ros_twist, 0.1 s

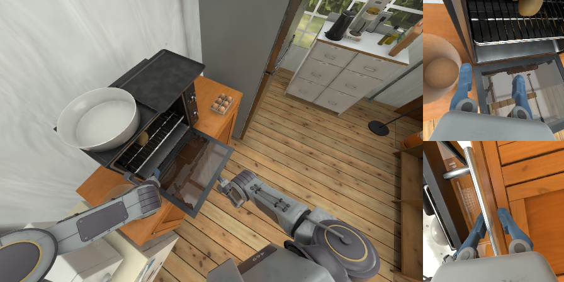R 381 -137 966, 97 21 -8, -7 -5 -100, 15. L 453 152 1165, 70 12 -71, 17 -99 0, 72. Base. Camera 216 -28 1766, 40 -20 -89, -45 -89 0

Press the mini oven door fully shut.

right_twist: {linear: {x: 0.000, y: 0.000, z: 0.000}, angular: {x: 0.00, y: 0.00, z: 0.00}}
right_gripper: {position: 0.014}
left_twist: {linear: {x: -0.158, y: 0.156, z: -0.030}, angular: {x: -0.14, y: 0.59, z: 0.03}}
left_gripper: {position: 0.072}
cmd_vel: {linear: {x: 0.000, y: 0.000}, angular: {z: 0.00}}
